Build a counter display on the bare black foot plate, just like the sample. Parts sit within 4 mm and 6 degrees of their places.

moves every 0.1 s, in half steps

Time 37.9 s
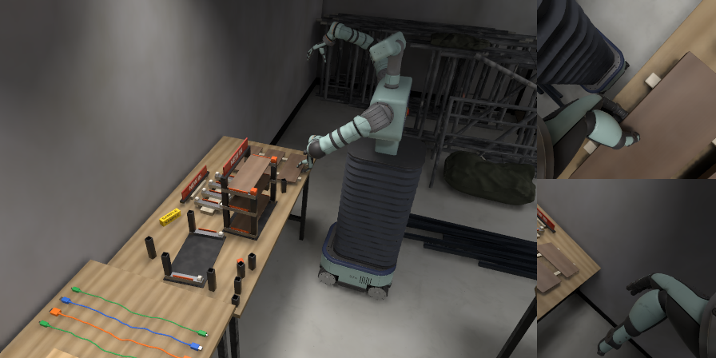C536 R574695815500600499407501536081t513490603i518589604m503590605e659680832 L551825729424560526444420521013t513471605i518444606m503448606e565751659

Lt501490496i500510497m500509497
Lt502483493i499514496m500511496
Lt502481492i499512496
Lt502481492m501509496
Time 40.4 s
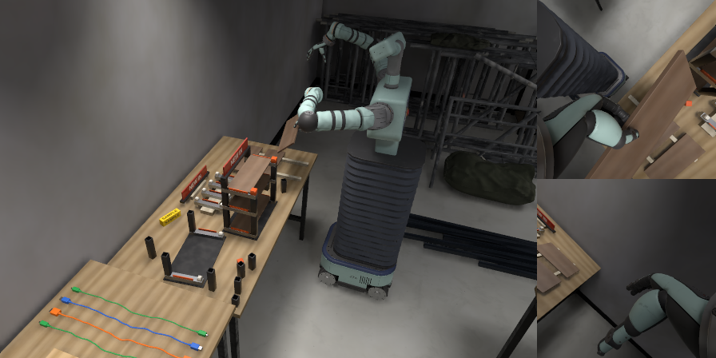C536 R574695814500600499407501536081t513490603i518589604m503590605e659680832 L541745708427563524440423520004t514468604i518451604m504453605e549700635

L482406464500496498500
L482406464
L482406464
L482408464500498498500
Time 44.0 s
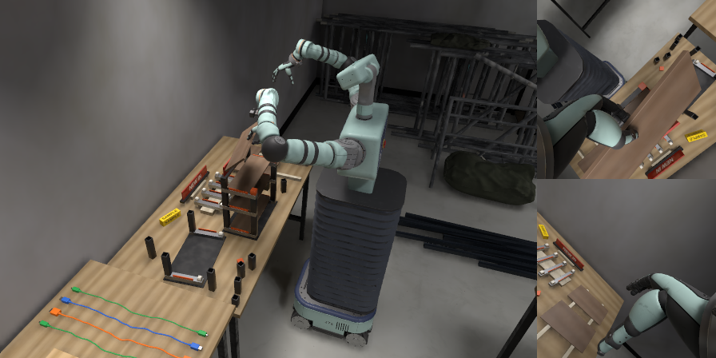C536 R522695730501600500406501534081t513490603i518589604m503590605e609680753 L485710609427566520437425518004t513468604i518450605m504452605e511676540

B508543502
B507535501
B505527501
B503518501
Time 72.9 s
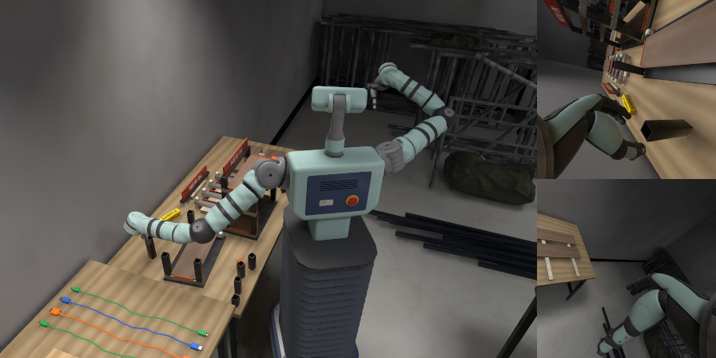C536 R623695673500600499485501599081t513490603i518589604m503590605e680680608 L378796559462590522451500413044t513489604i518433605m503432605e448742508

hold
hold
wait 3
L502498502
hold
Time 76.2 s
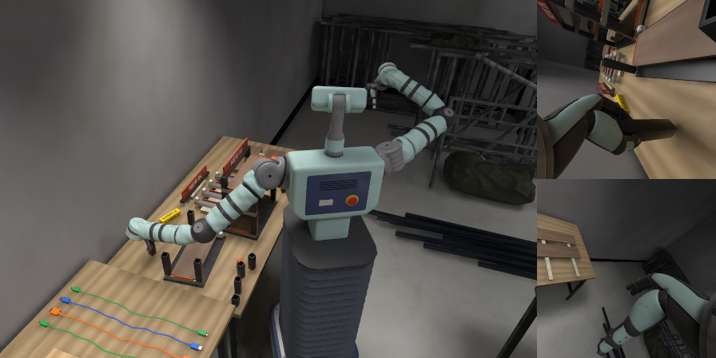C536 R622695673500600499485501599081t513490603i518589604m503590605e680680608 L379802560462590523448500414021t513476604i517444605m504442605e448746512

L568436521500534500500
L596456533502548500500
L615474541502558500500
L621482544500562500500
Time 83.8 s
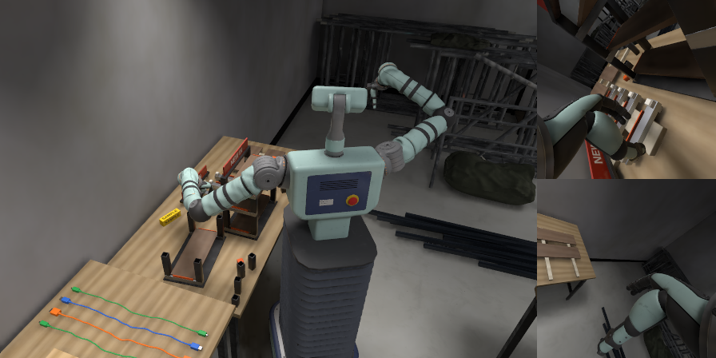C536 R623695674500600499485501599081t513490603i518589604m503590605e680680608 L431804632494600504445501416044t512489604i518433605m504433605e441748541

L508542576493448487500
L505530554495462490500
L505514526500480496500
L503504506
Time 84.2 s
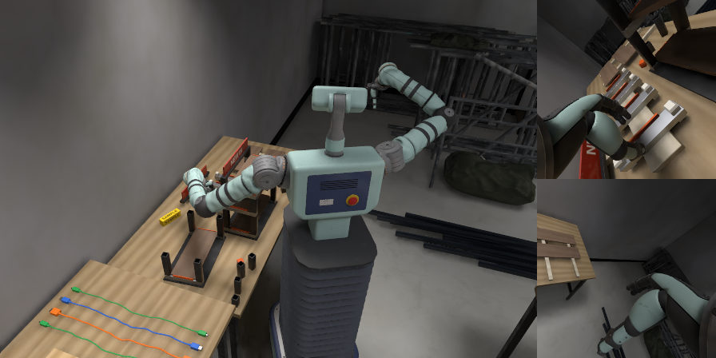C536 R623695674500600499485501599081t513490603i518589604m503590605e680680608 L431809641500600500466500406044t512489604i518432605m504433605e444752552

L502500500500498500500
L500498500
hold
L502498500
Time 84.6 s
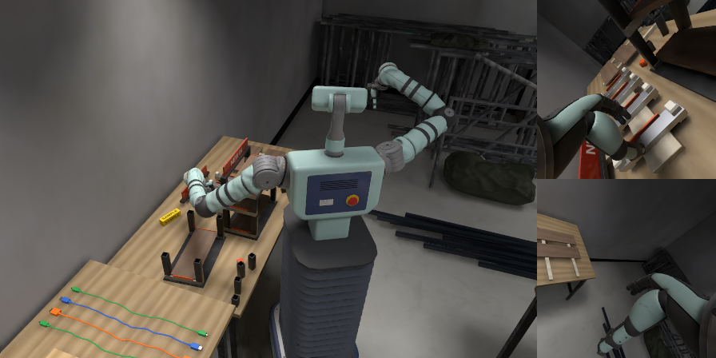C536 R623695673500600499485501599081t513490603i518589604m503590605e680680608 L431810642500600500467500406044t512489604i518432605m504433605e444752553

hold
hold
hold
L500512498t500495500i500505500m500504500
L502530500i500503500m500501500
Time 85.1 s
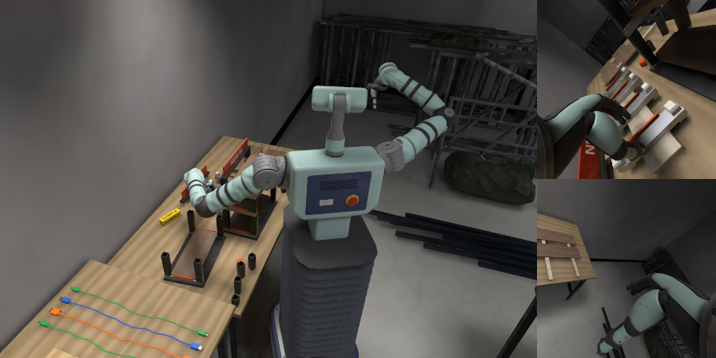C536 R623695673500600499485501599081t513490603i518589604m503590605e680680608 L432811642500600500467500406042t512488604i518433605m504433605e445753553

L502540500t500498500m500501500
L502542498t500498500i500502500m500501500
L500540498t501492499i500506499m500503499
L502532500t500496500i500504500m500505500
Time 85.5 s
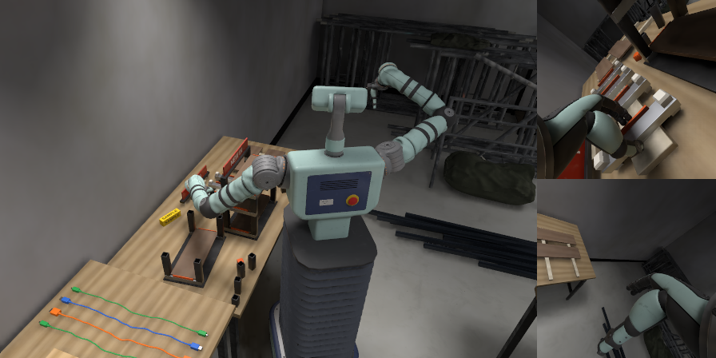C536 R623695674500600499485501599081t513490603i518589604m503590605e680680608 L432821642500600500466500406034t513483604i518438605m504436605e448756556

L502516498t500493500i500508500m500509500
L502504498t500491501i500510501m500511501
L500498498t500497500i500504500m500503500
Lt500497499i500500499m500497500
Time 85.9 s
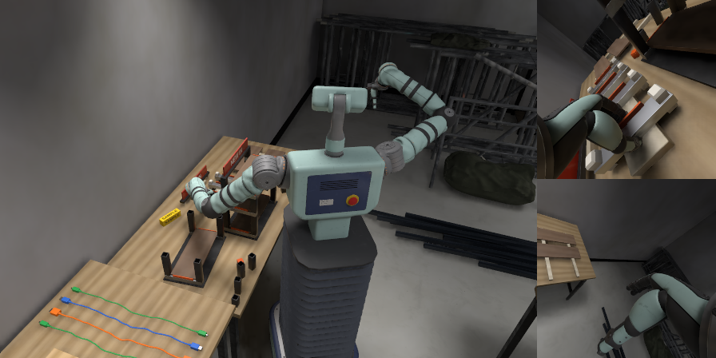C536 R623695673500600499485500599081t513490603i518589604m503590605e680680608 L432823642500600500466500406022t513479605i518445606m504444606e450757557

Lt501490496i500504497m500498498
Lt501487496i500507497m500501498
hold
Lt501487497i499511497m500505499
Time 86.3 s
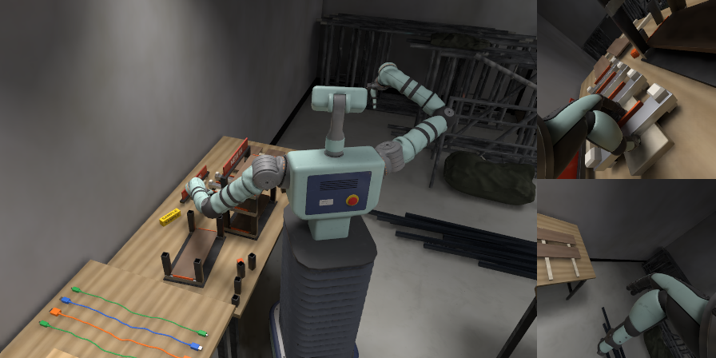C536 R623695673500600499485501599081t513490603i518589604m503590605e680680608 L432823642500600500467500406021t513476604i518444605m504442604e450757557

hold
hold
L500468496
L495440490
L476420464502498500500
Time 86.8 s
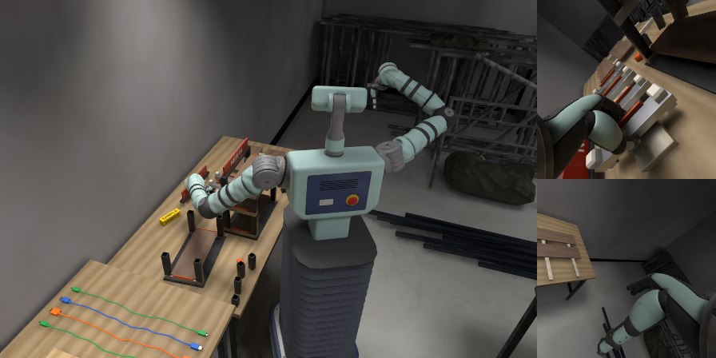C536 R623695674500600499485501599081t513490603i518589604m503590605e680680608 L431817641500600500467500406021t513477604i517444605m503443604e447755554

L458408438502496500500e463462431
L446410417500496500500
L441420409500494498500
L451430412500494498500
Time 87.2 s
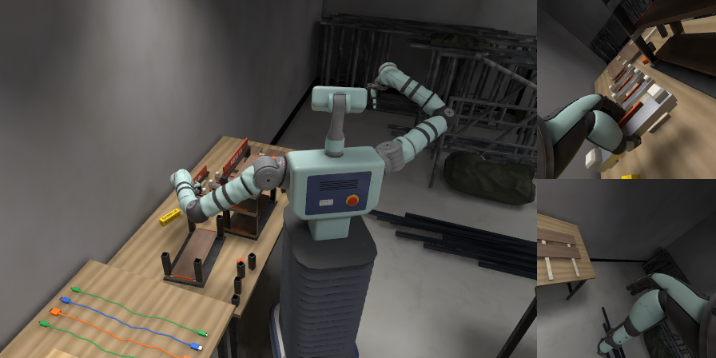C536 R623695673500600499485501599081t513490603i518589604m503590605e680680608 L419798623500600501471501404021t513477604i517444605m503443604e439745537

L466438421500496500500
L490452441
L514464458500498500500
L530468461498496500500
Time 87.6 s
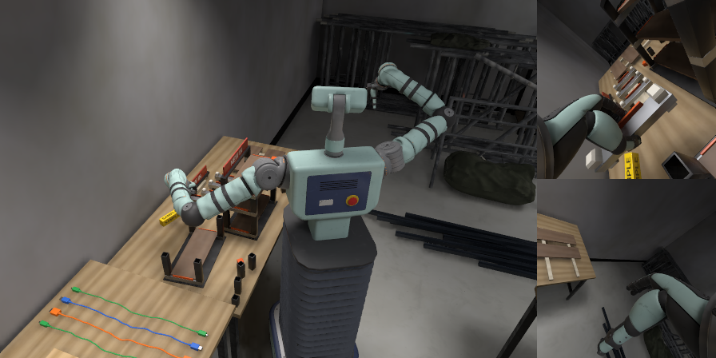C536 R623695673500600499485501599081t513490603i518589604m503590605e680680608 L418789611499600501473501404021t513477604i517444605m503443604e438737524

L540466456
L540468456500498498500
L536474458500496498500
L532482463
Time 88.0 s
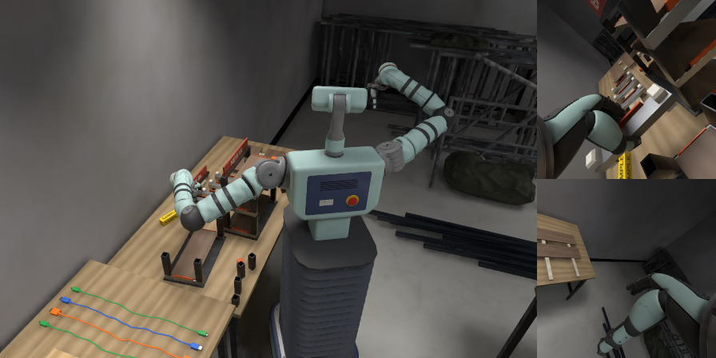C536 R623695673500600499485501599081t513490603i518589604m503590605e680680608 L426783602499600500476500403021t513477604i517444605m503443604e440732512

L531488465500498500500
L531492467
L529496467500498500500
L527504469
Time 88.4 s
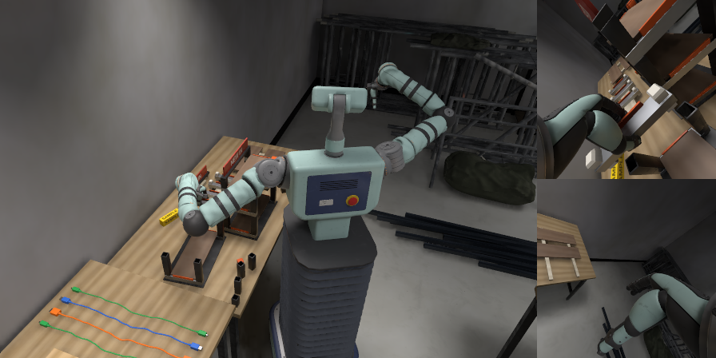C536 R623695674500600499485501599081t513490603i518589604m503590605e680680608 L432783595499600500477500403021t513477604i517444605m503443604e444730504

L522510476
L513510487
L505506493
L502502498
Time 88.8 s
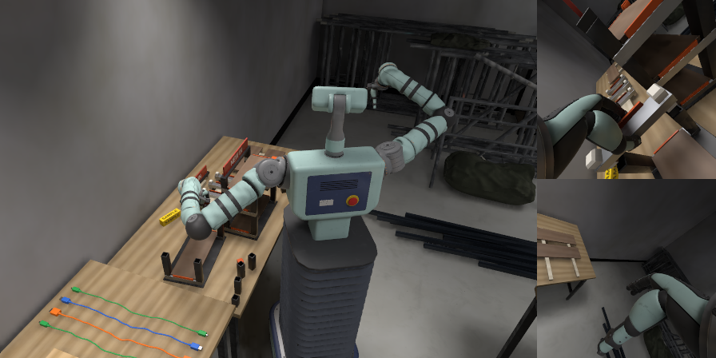C536 R623695673500600499485501599081t513490603i518589604m503590605e680680608 L434786592499600500477500403021t513477604i517444605m503443604e446731501

hold
hold
L502496498
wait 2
L502496498500498500500
L502500498
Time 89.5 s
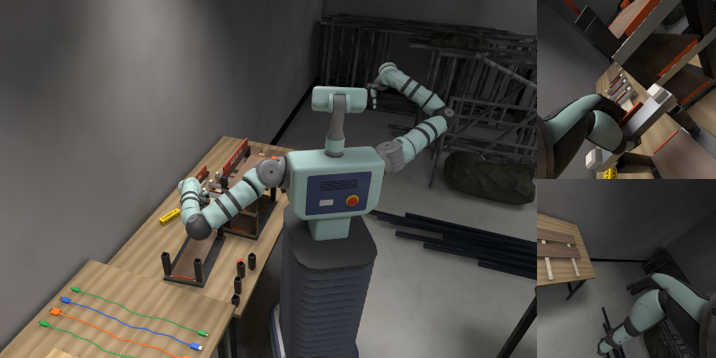C536 R623695673500600499485501599081t513490603i518589604m503590605e680680608 L434786592500600500478500403021t513477604i517444605m503443604e447732501

L502502498500498502500e506510499
L502502498
L502502498500498502500
L502504498
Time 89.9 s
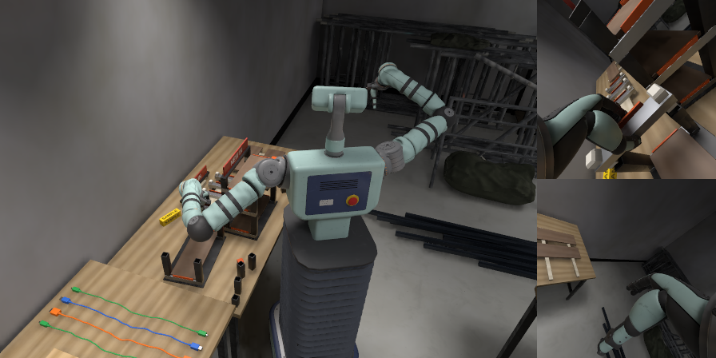C536 R623695673500600499485501599081t513490603i518589604m503590605e680680608 L434788592499600500479500402021t513477604i517444605m503443604e448733501

L502506500500500502500
L502506500
L500504498
L500506498
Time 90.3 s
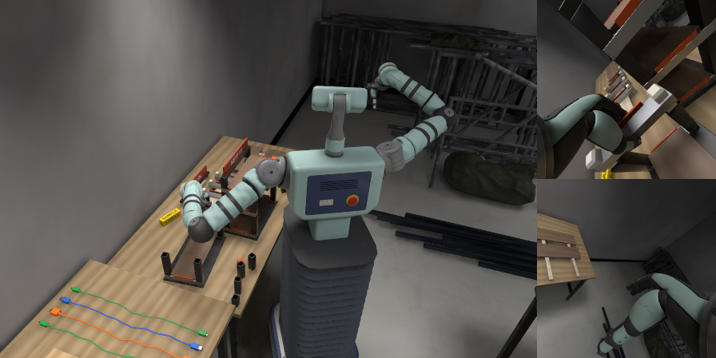C536 R623695673500600499485501599081t513490603i518589604m503590605e680680608 L434790592498600500479500402021t513477604i517444605m503443604e448735501

L502506498
L502506498
L502506498
L502506500
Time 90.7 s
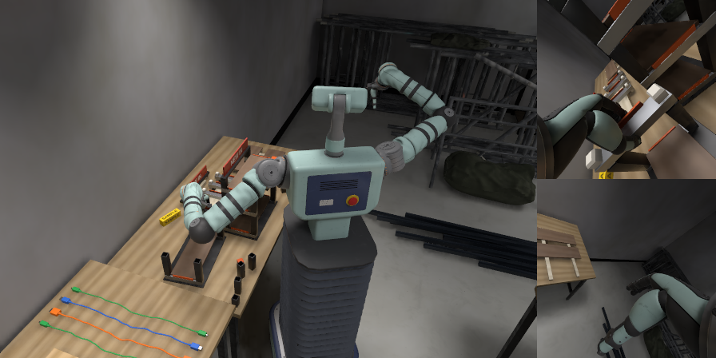C536 R623695673500600499485501599081t513490603i518589604m503590605e680680608 L434792592498600500479500402021t513477604i517444605m503443604e449736501

L502504500
L502502498
hold
hold
Lt501493498i500505499m500502500
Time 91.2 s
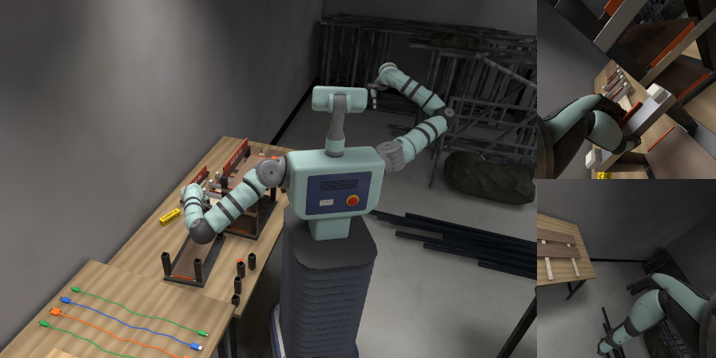C536 R623695673500600499485501599081t513490603i518589604m503590605e680680608 L435794592498600500479500402021t512477604i517444605m503443604e449737501

Lt501500500i500501500m500501500
Lt500501500i500499500m500499500
Lt500501500i500498500m500498500
Lt500502500i500498500m500497500
Lt500502500i500498500
Lm500499500
Lt500502500i500499500
L500486500t500506500i500495500m500496500
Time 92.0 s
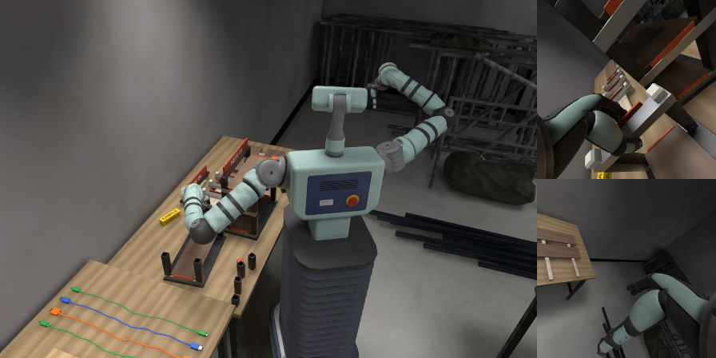C536 R623695673500600499485501599081t513490603i518589604m503590605e680680608 L435794592498600500479500402028t512480604i517441605m503440605e449737501

L500464500t500508500i500492500m500493500
L502438498
L502410498
L502396498e481440492
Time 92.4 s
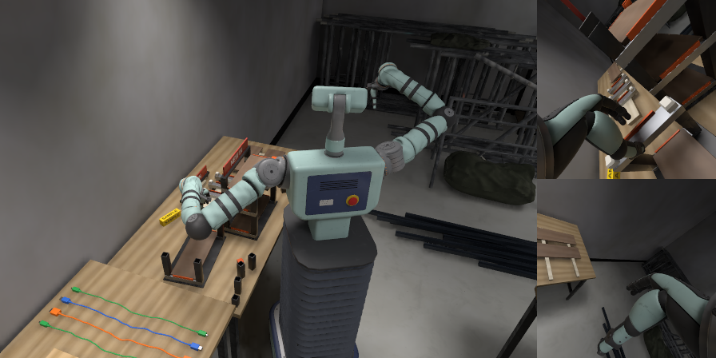C536 R623695673500600499485501599081t513490603i518589604m503590605e680680608 L434781592498600500479500402042t512488604i517433605m503433605e446729500

L502392498e483440494
L502406498m500499500e487450495
L502430500e492464497
L500456500e494476501
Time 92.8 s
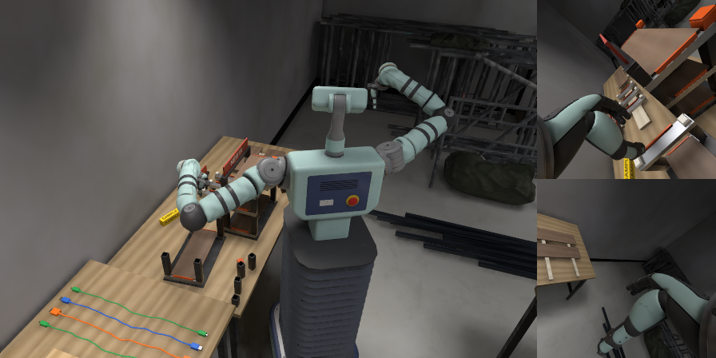C536 R623695673500600499485501599081t513490603i518589604m503590605e680680608 L435763592497600500479500402043t512488604i517433605m503433605e443718499

L500480498e498490500
hold
hold
hold
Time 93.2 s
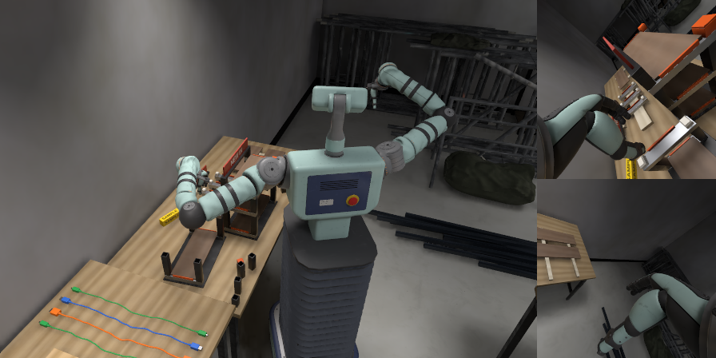C536 R623695673500600499485501599081t513490603i518589604m503590605e680680608 L435760592498600500479500402044t512488604i517433605m503432605e443717499

R502502498 L502502500
R502516500e500516502 L502514500498500500500e498508502
R500534502e500532504 L500530498e498518502
R500548502498500500500e501544506 L500544500e502532502
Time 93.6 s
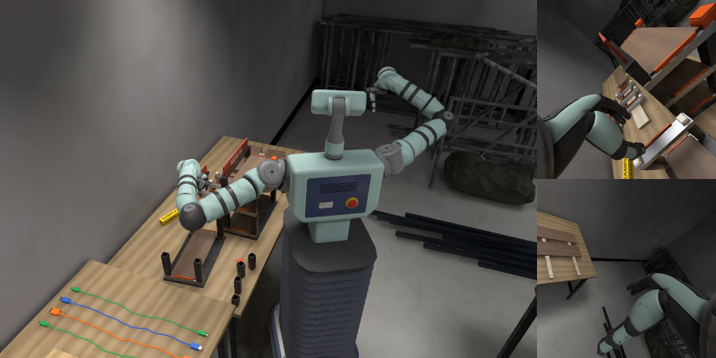C536 R623702674500600499485501599081t513490603i518589604m503590605e680684608 L435765592498600499479499402044t512488604i517433605m503432605e443719499

R500550502e504546504 L500550502e504538502
R502538500e504540502 L500540500e504534502
R502534496e502538502 L502534498e504532502
R501536494e502542504 L502538496e506536501
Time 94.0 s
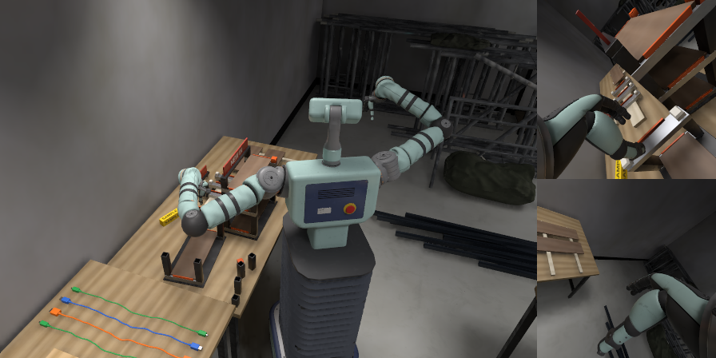C536 R623712674500600499485501599081t513490603i518589604m503590605e681693609 L434776592498600499479499402044t512488604i517433605m503432605e444727500

R501532494e502542504 L502534496e506536499
R502518496e501536506 L502518498e506528499
R502500496502500500500 L502502498502500500500e504510500
Le502498498
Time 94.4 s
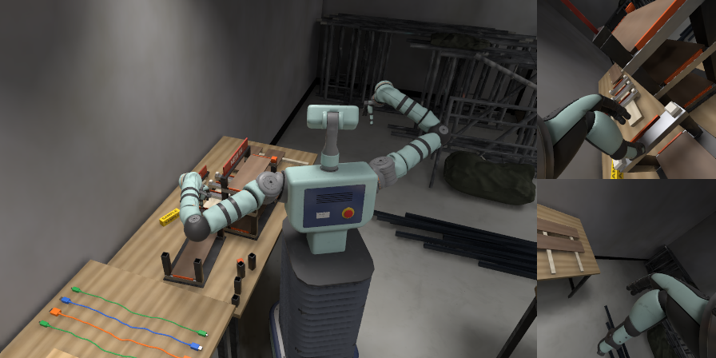C536 R623715674500600499485501599081t513490603i518589604m503590605e681700610 L435779592498600500479499402044t512488604i517433605m503432605e445732500

hold
hold
R502500498
L499500508502498498500e497510506
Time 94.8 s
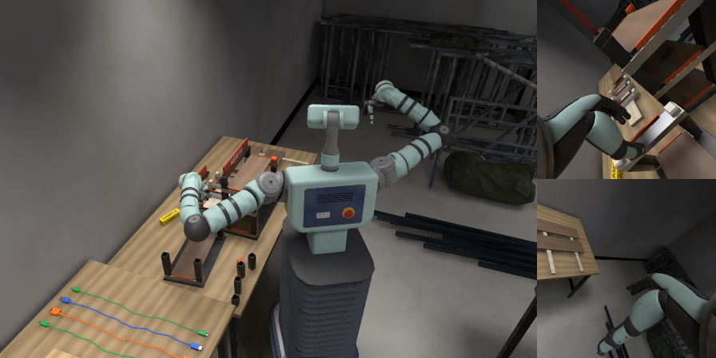C536 R623715673500600500485500599081t513490603i518589604m503590605e681700610 L435779592498600500479500402044t512488604i517433605m503432605e445732499

L497500532507494491500e488536521
L496504559511492487500e478546542
L497518589513498485500e463542568
L499536609513504487500
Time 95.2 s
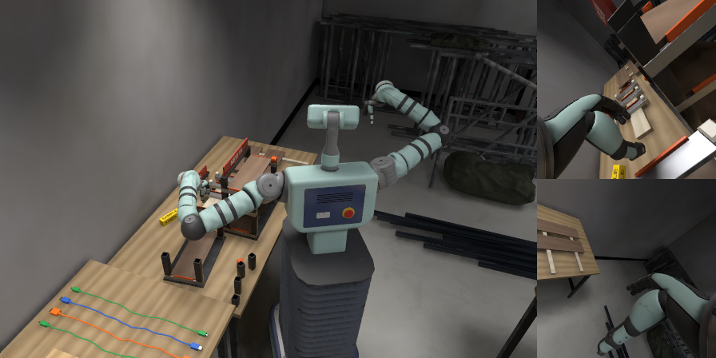C536 R623715673500600500485500599081t513490603i518589604m503590605e681700610 L434783608508599508482509402044t512488604i517433605m503432605e440740509

L500552617509514491500
L503560614506520497500
L507562614502522502500e478550623
L509562614499520506500e491556630
